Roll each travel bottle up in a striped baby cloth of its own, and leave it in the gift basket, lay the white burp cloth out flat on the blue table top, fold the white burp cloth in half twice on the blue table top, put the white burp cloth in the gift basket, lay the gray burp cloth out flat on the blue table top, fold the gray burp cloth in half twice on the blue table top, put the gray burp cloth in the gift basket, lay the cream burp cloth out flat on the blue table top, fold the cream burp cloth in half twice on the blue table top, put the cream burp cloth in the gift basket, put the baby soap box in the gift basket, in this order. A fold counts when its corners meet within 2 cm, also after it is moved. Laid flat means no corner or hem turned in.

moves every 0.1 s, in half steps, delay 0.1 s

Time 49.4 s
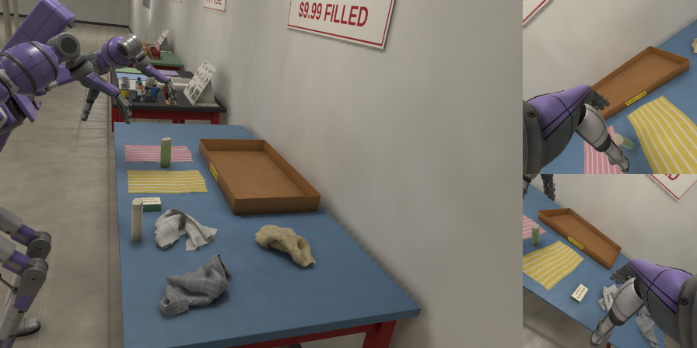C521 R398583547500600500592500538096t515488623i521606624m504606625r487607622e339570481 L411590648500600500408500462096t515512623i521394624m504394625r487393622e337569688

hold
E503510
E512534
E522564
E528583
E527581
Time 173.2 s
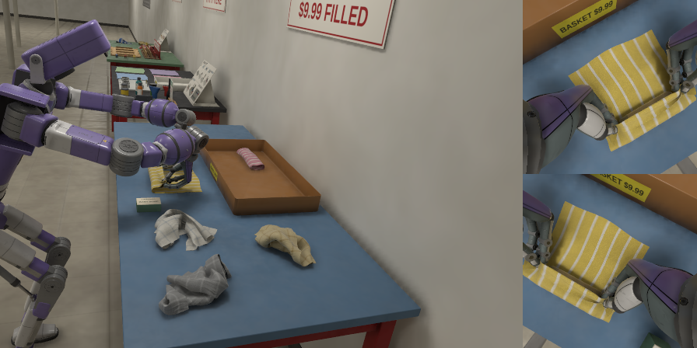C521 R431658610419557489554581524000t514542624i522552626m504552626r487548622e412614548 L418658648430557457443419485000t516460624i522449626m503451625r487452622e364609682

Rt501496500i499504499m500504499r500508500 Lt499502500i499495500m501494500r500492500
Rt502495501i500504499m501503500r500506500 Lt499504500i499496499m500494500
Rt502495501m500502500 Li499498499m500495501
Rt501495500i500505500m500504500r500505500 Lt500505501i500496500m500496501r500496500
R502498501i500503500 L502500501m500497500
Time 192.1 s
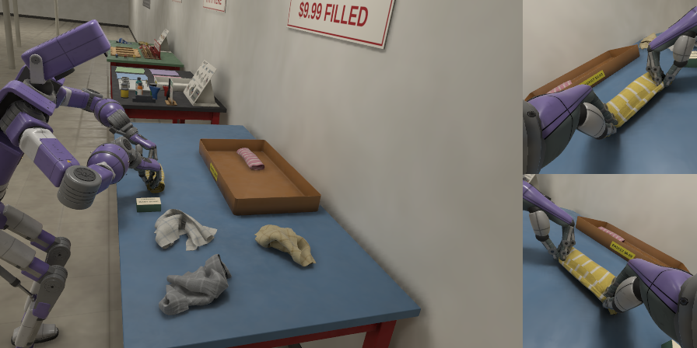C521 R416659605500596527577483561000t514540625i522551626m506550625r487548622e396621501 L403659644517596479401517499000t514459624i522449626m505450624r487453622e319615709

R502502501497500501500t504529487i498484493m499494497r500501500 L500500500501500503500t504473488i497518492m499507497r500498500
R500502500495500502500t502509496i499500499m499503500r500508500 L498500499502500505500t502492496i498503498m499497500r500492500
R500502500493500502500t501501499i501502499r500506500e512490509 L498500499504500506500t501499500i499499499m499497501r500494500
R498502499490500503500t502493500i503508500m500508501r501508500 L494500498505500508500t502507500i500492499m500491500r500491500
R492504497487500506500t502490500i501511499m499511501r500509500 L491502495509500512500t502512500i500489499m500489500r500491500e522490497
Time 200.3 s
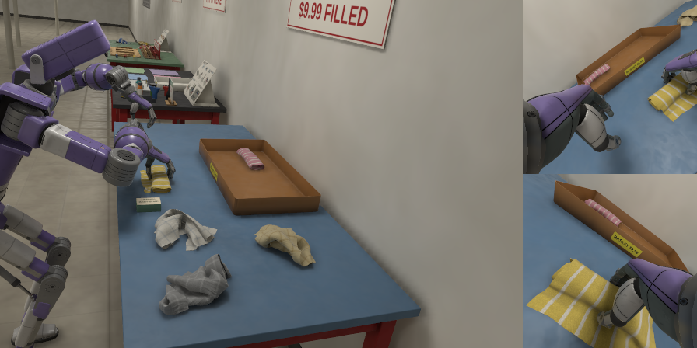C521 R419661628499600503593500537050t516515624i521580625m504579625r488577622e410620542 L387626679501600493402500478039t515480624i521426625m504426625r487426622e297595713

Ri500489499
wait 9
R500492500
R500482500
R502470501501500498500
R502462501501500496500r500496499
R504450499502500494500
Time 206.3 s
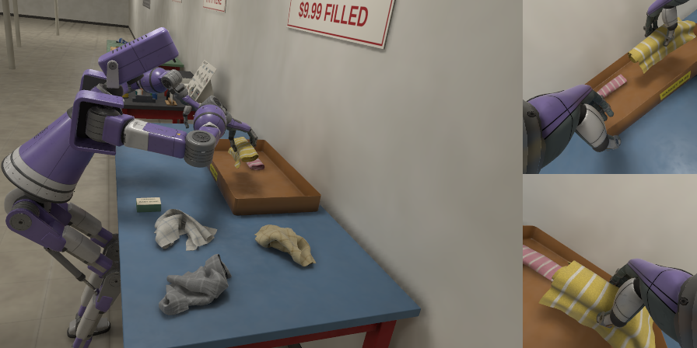C521 R498626647523597512591474533049t516515624i521580625m504578625r487576621e467603559 L439626699501600493402500478039t515480624i521426625m504426625r487426622e350595732

hold
hold
hold
hold
hold
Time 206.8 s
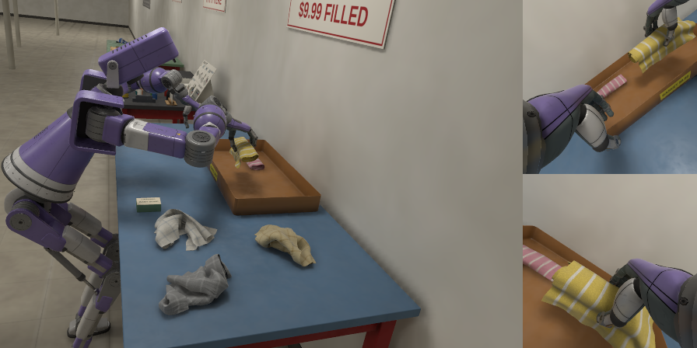C521 R498626647523597512591474533049t516515624i521580625m504578625r487576621e467603559 L439626699501600493402500478039t515480624i521426625m504426625r487426622e350595732

hold
hold
hold
hold
hold
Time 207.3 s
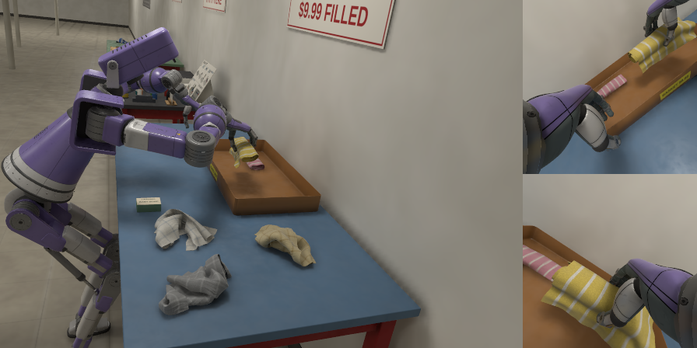C521 R498626647523597512591474533049t516515624i521580625m504578625r487576621e467603559 L439626699501600493402500478039t515480624i521426625m504426625r487426622e350595732

hold
hold
hold
hold
hold
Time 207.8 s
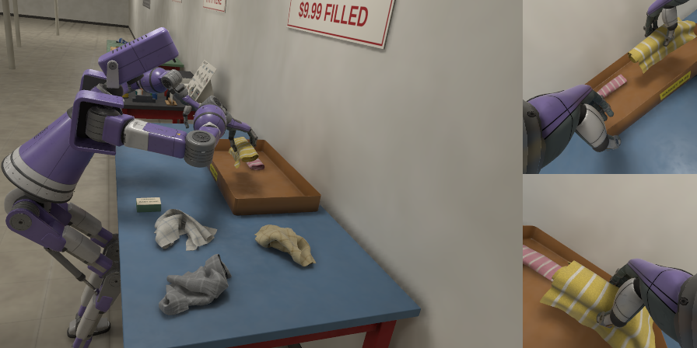C521 R498626647523597512591474533049t516515624i521580625m504578625r487576621e467603559 L439626699501600493402500478039t515480624i521426625m504426625r487426622e350595732

hold
R508500503501500498500
R518500504501500496500
R529502508501500496500
R536502511502500494500
R546504513503500491500
R552508515504500489500
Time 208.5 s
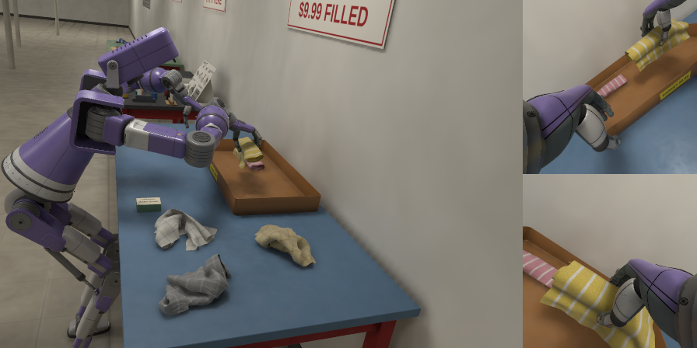C521 R505626649527595513590470533049t516515624i521580625m504578625r487576621e467604560 L439626699501600493402500478039t515480624i521426625m504426625r487426622e350595732

R556510516504500489500
R555512518503500491500e500504513
R553514517503500491500e499504515
R554514515506500489500e499508515
R551518517506500489500
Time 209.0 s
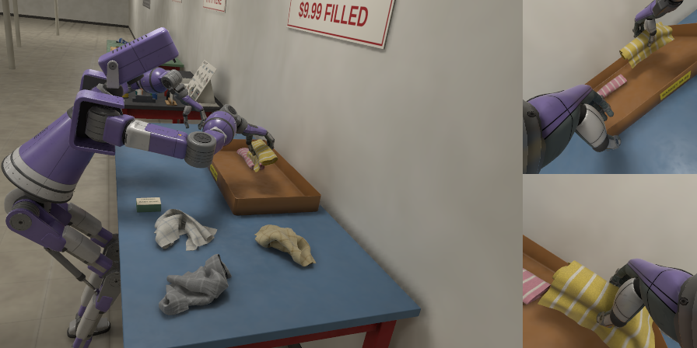C521 R521630654536592517586461531049t516514624i521580625m504578625r487576621e467606565 L439626699501600493402500478039t515480624i521426625m504426625r487426622e350595732

R551520517503500491500
R549526518503500491500
R547532517503500491500
R543536516503500491500
R540536513503500491500
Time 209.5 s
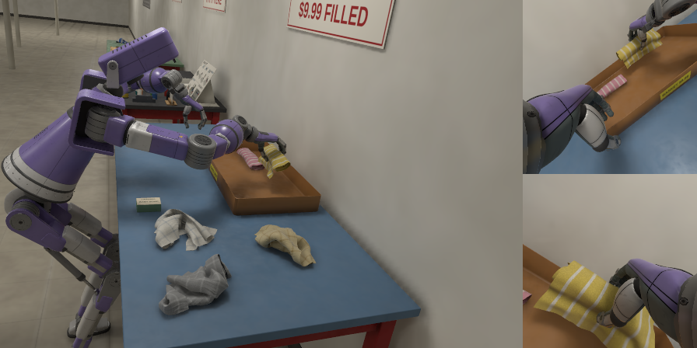C521 R533636658542589519583454530049t516514624i521580625m504578625r487576621e465611571 L439626699501600493402500478039t515480624i521426625m504426625r487426622e350595732

R532536512503500492500
R528532510502500494500
R520526509501500496500
R513518505501500496500e498502512
R506508502
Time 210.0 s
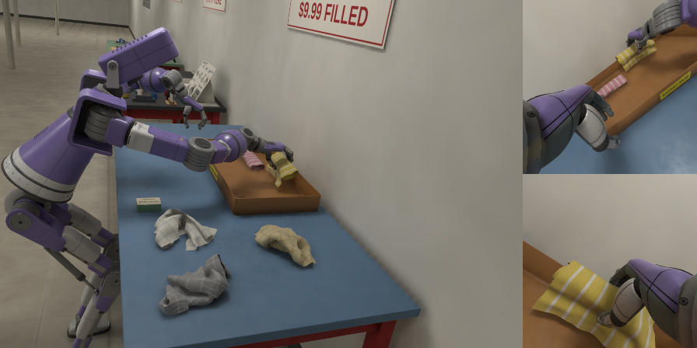C521 R541645661547586520581449530049t516514624i521580625m504578625r487576621e464614577 L439626699501600493402500478039t515480624i521426625m504426625r487426622e350595732

hold
Rr500498500
hold
hold
R500502500
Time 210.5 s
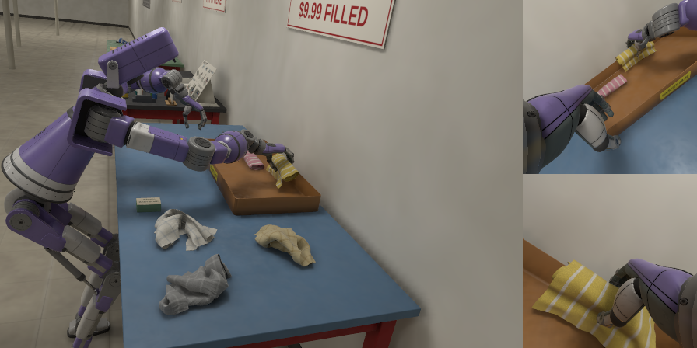C521 R542645661547586521580448529049t516515624i521580625m504578625r487576622e464614577 L439626699501600493402500478039t515480624i521426625m504426625r487426622e350595732

R498504499
R496508499
R495510496
R491514495499500502500
R489516496
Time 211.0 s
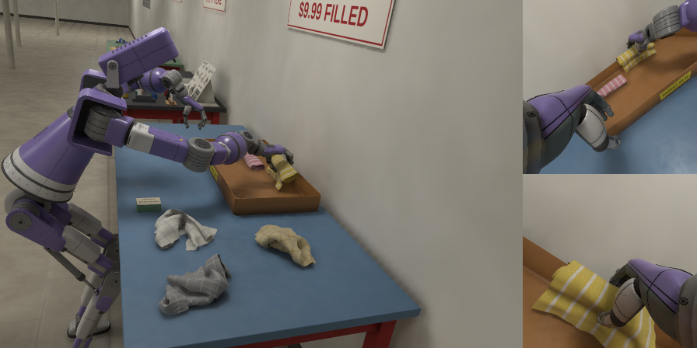C521 R541648661547586520581449530049t516515624i521580625m504578625r487576622e464615576 L439626699501600493402500478039t515480624i521426625m504426625r487426622e350595732

R487516495499500504500
R485512495499500504500
R483508494498500506500
R481508493497500508500
R481508493497500508500
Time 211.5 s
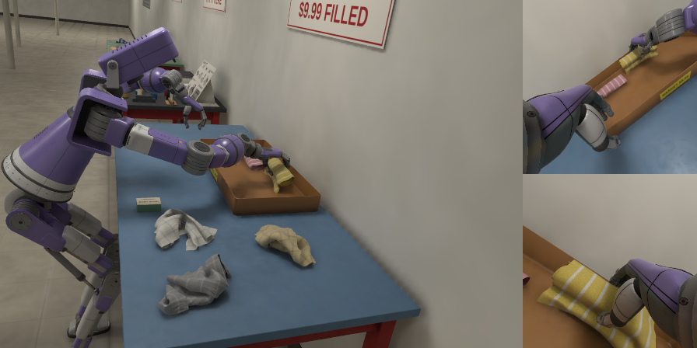C521 R537651659544588519582452530049t516515624i521580625m504578625r487576622e464617573 L439626699501600493402500478039t515480624i521426625m504426625r487426622e350595732

R483506494497500509500
R483506494496500511500
R483506494495500513500
R485510495495500513500
R489510496495500515500
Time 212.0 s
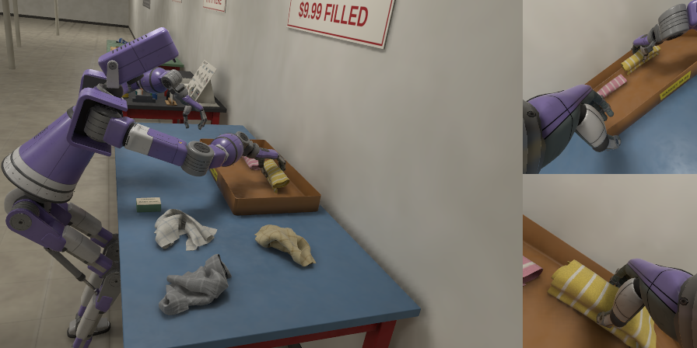C521 R532653658535592516587461532049t516515624i521580625m504578625r487576622e464616572 L439626699501600493402500478039t515480624i521426625m504426625r487426622e350595732

R491510497494500517500
R491508497494500517500
R492508499495500515500
R494510500495500515500e502486511
R496508499495500515500
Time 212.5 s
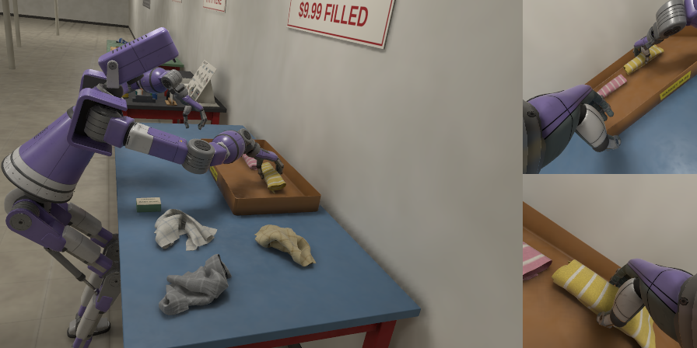C521 R529657657520597511591477533049t516515624i521580625m504578625r487576622e464614574 L439626699501600493402500478039t515480624i521426625m504426625r487426622e350595732

R497506497495500513500
R498502499497500509500
R497504501497500508500
hold
hold
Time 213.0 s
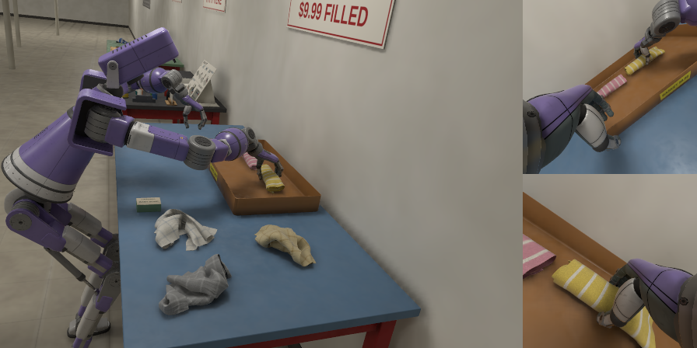C521 R528658656512599508593486534049t516515624i521580625m504578625r487576622e464613577 L439626699501600493402500478039t515480624i521426625m504426625r487426622e350595732

hold
hold
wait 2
R501502498499500502500
R500504500498500506500
R500506500497500508500
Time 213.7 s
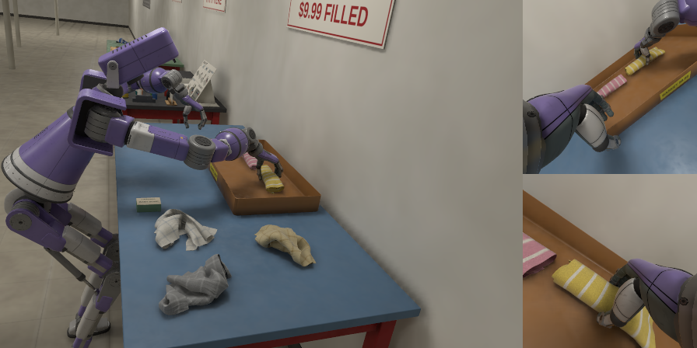C521 R528659656510599507593488534049t516515624i521580625m504578625r487576622e464612577 L439626699501600493402500478039t515480624i521426625m504426625r487426622e350595732

R499506502497502508500
R499508502497500509500
R500506500497500509500
R501506498497500508500
R500504500498500506500
